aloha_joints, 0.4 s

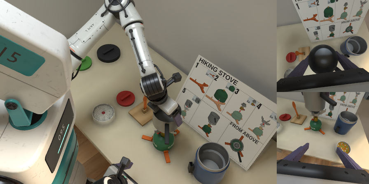R joints 86 31 -110 130 -145 50 -116, 378 46 907, 37 55 -75, 83 -55 0, 121. L joints -46 140 48 120 94 -77 120, 440 265 1016, 23 28 -93, 78 -63 0, 106. Torso joints 384. Base. Camera 443 -428 1976, -11 63 -77, 99 16 0
[-0.810, 2.436, 0.837, 2.098, 1.645, -1.336, 2.093, 0.82, 1.503, 0.536, -1.925, 2.268, -2.537, 0.880, -2.027, 0.95, 0.384, 0.000, 0.000, 0.000]

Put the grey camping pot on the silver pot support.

[-0.833, 2.442, 0.821, 2.106, 1.615, -1.312, 2.116, 0.71, 1.503, 0.536, -1.925, 2.267, -2.536, 0.878, -2.028, 0.95, 0.384, 0.000, 0.000, 0.000]
